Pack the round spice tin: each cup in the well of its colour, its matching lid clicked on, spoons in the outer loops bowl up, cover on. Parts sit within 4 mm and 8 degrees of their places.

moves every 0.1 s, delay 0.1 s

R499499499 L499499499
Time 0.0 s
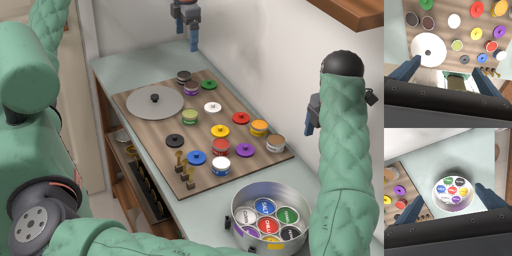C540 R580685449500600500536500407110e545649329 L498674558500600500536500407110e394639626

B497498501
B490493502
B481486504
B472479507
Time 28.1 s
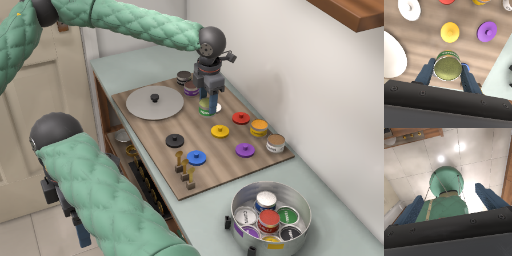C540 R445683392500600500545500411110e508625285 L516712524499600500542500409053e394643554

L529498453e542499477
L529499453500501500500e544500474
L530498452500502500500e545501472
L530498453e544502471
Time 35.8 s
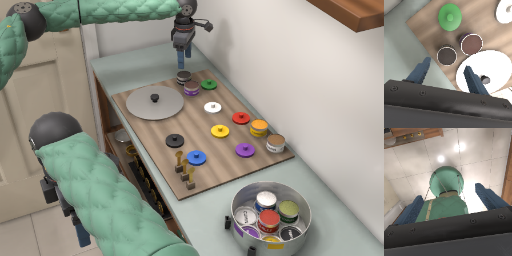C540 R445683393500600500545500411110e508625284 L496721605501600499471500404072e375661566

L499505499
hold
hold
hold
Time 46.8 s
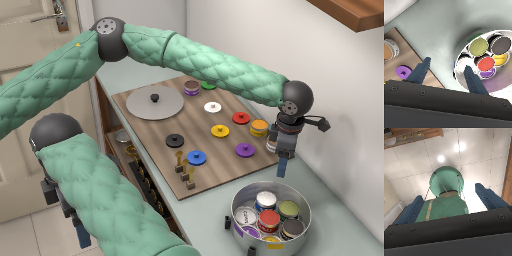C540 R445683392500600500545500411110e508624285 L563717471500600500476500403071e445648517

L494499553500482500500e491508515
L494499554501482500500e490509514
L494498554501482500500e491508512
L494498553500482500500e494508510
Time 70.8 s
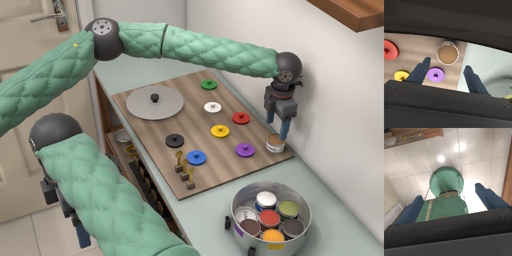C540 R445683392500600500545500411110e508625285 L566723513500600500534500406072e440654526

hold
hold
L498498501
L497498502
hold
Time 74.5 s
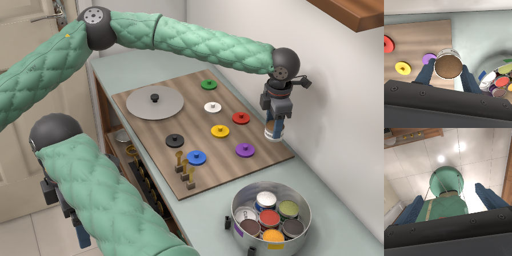C540 R445683392500600500545500411110e508625285 L558712495500600500510500401053e435644526

L479499455500518501500e504500496
L479498455499518501500e505499495
L479498455499517500500e505500495
L478499455500517500500e506501494
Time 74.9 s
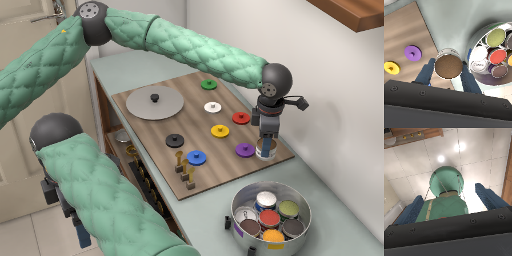C540 R445683392500600500545500411110e508624285 L551712477500600500487500401053e434642526

L478498454500518500500e508501492
L479499456500517500500e509501491
L481503460499515500500e510505492
L484507466499513500500e511508493
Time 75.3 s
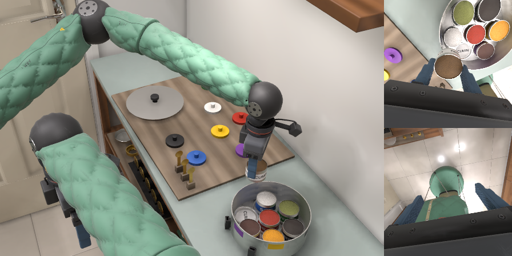C540 R445683392500600500545500411110e508625285 L542712457500600501461501408053e435640524

L489512479500509500500e511511495
L495514492e509511497
L498509498e507510498
L498502500499500500500e505507498
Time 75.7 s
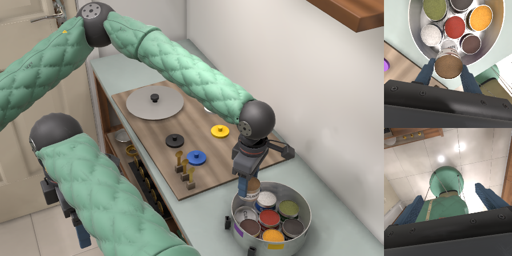C540 R445683392500600500545500411110e508624285 L538718448500600501449501414053e438641522

L498498500
hold
hold
hold
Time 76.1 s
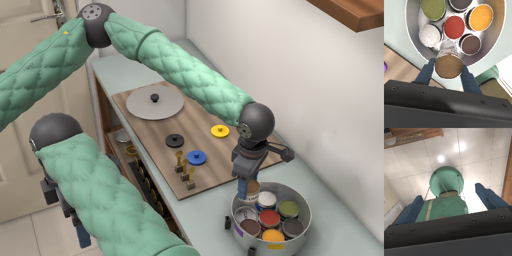C540 R445683392500600500545500411110e508625285 L538718447500600500449500414053e438642522

L499510501
L499522501
L499532501e511519499
L499533500e511519498
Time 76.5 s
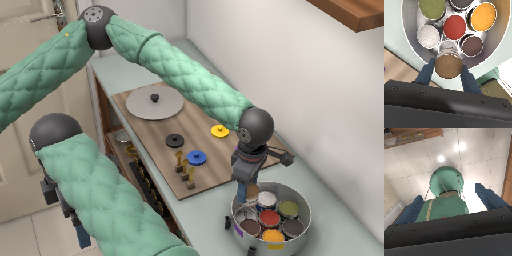C540 R445683392500600500545500411110e508625285 L538723447500600500449500414053e439645523

L499527500e510518498
L499519500
L498513500
L498511500
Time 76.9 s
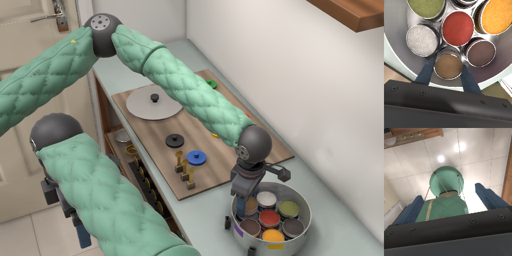C540 R445683392500600500545500411110e508624285 L538736447500600500449500414053e441650523

L499505501
hold
hold
L499499500500500500510
L499499500500500500508
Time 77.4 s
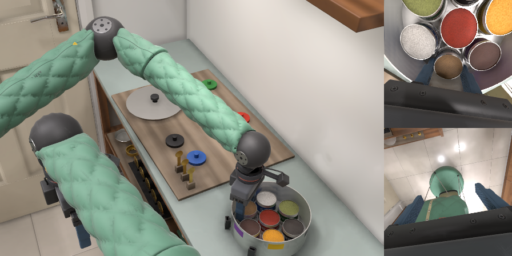C540 R445683392500600500545500411110e508624285 L538739447500600500450500414053e442652523

hold
hold
L499497501
L498487501
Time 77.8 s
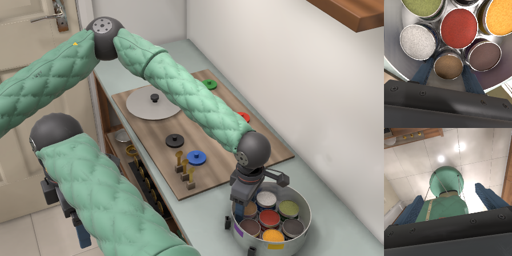C540 R445683392500600500545500411110e508625285 L538739447500600500449500414061e442652523

L498475501e500493497
L499462502e497485496
L499456506500498500500
L500463523500493500500
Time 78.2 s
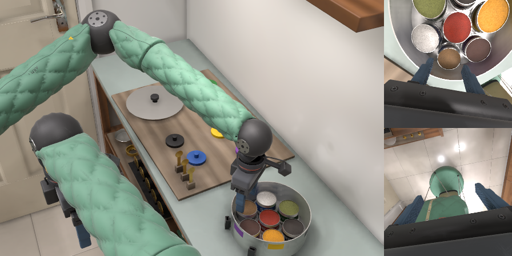C540 R445683392500600500545500411110e508624285 L538725449500600500450500413061e438645523

L501478541500489500473e488498512
L502490551500487500500e486502515
L502496553500486500500e487505515
L502499553500485500500e488507515
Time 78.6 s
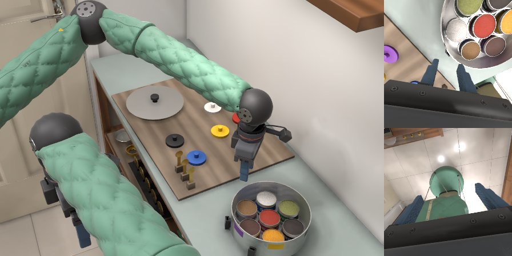C540 R445683392500600500545500411110e508625285 L539719466500600500465500406033e432643528

L502498554500485500500e489507514
L502499553500485500500
L502499554501485500500
L502499553501485500500e493510510
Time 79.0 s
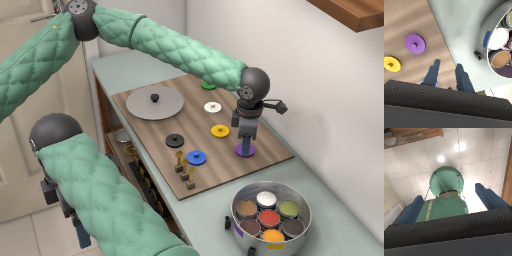C540 R445683392500600500545500411110e508625285 L540719489500600500487500401034e425644536

L502498553500485500500e494508508
L502498552500486500500e496509507
L502498552500486499500e498509506
L503499553501485499500e500509504
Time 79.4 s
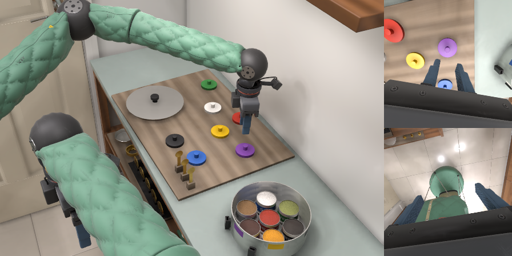C540 R445683392500600500545500411110e508625285 L542719513499600499510499400034e420646541

L502499553501485500500e502511503
L502498553500485500500e503513503
L502499552500486500500e506513501
L502503549501487500500e509514499
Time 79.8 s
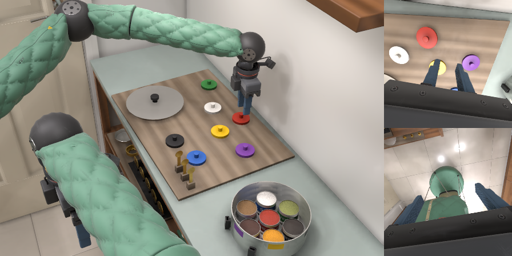C540 R445683392500600500545500411110e508625285 L543719536500600499532499405034e417649544

L502507540501488500500e510515498
L501512526501492500500e510516498
L500514510e510514498
L499509502
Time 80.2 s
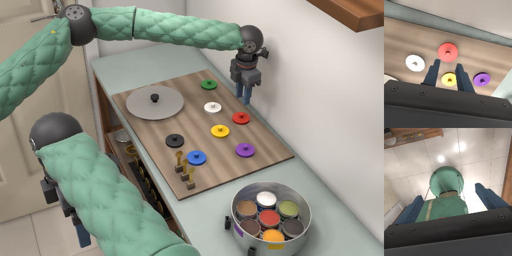C540 R445683392500600500545500411110e508625285 L544724551499600500545500411034e418653545

hold
hold
hold
hold
hold
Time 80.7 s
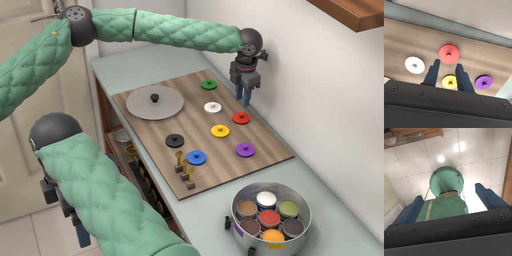C540 R445683392500600500545500411110e508624285 L544726551499600500545500411034e418654545

L500499499
hold
hold
L499498499
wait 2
L499509499
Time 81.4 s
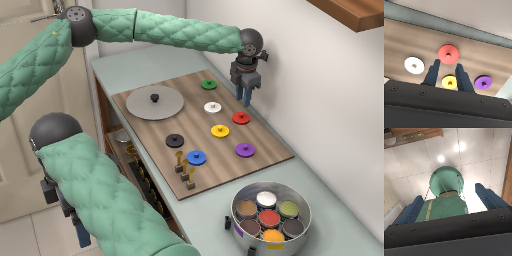C540 R445683392500600500545500411110e508624285 L544726551499600500545500411034e418654545

L499520499500499499500
L499526499
L499524499e510516498
L499520499e511513496
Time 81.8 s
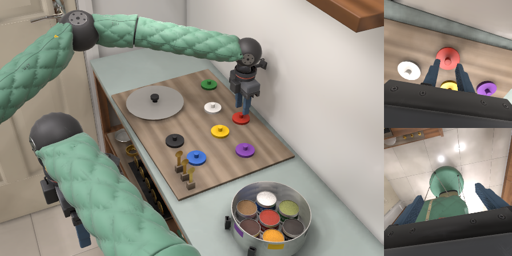C540 R445683392500600500545500411110e508625285 L544735551500600500546500411034e418658546

L499514499
L498507499
hold
L499498500
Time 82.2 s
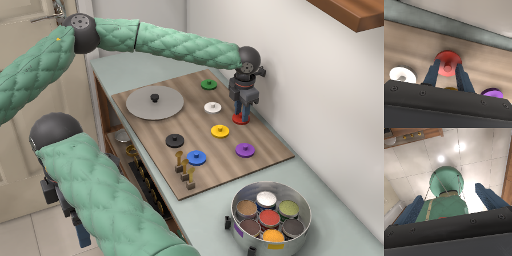C540 R445683392500600500545500411110e508625285 L544740551500600500546500411034e419660546

L499498500500500500466
hold
hold
hold
hold
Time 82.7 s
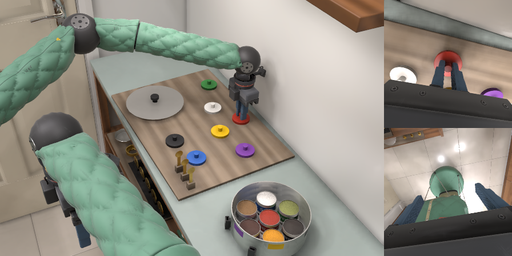C540 R445683392500600500545500411110e508625285 L544740551500600500546500411014e419661546

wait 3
L499488499
L499475499
L499461497e506489493
L499455492e507485491
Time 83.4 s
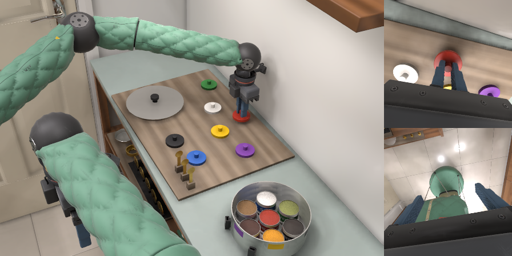C540 R445683392500600500545500411110e508625285 L544736551500600500546500411014e418659546

L501455480e508484489
L502462467e510486488
L503475456e513489487
L503488450e515493486
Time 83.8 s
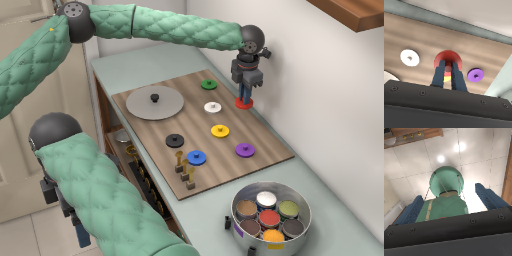C540 R445683392500600500545500411110e508624285 L545718543500600500546500411014e418649543

L503496447e516496486
L503497447e517498486
L503498446e519498485
L502499448e519499484
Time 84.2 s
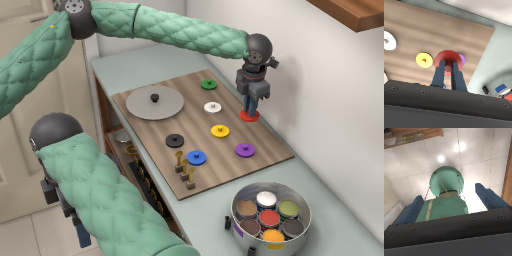C540 R445683392500600500545500411110e508625285 L547715520500600501546500411014e422644539

L503498447e521499482
L503498446e521499481
L503498446e522499480
L502499447e522500479
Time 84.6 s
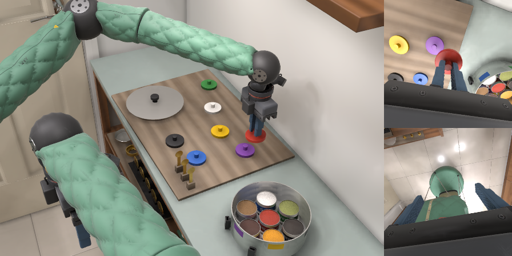C540 R445683392500600500545500411110e508625285 L549715497500600501546500411014e427641532

L502499447e523500478
L503498447e524500476
L503498449e523501475
L502499448e523502474
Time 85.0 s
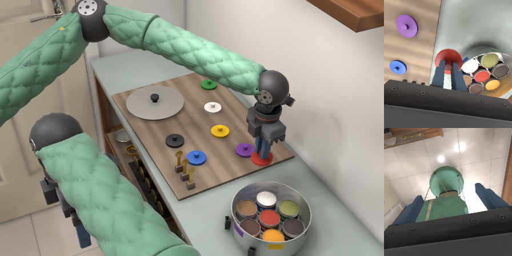C540 R445683392500600500545500411110e508624285 L550715474500600501546500411014e435638523

L502499448e524502473
L502498449e524502472
L502503452e523505473
L502507460e521509476
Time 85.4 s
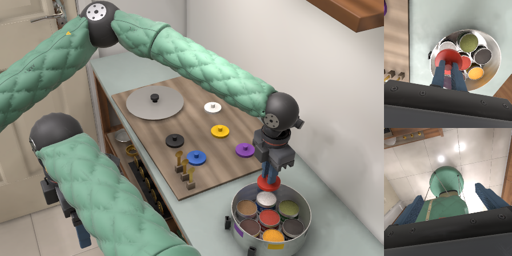C540 R445683392500600500545500411110e508624285 L552715451500600501546501411014e443636512

L501512475499500500500e516512485
L499514489e511513493
L498508499
hold
